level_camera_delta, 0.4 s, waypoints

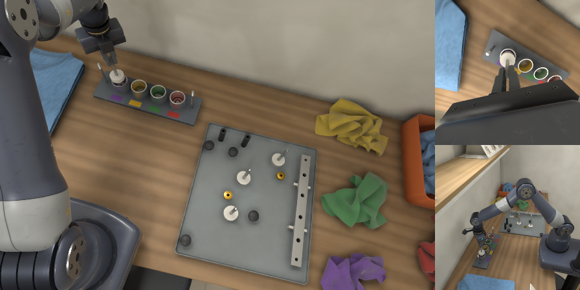R -251 656 529, -1 100 0, 87 0 49, 9. Base. Camera 812, 10 92 38, 99 -11 0

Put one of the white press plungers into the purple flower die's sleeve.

R502516500500500500491 B500500500
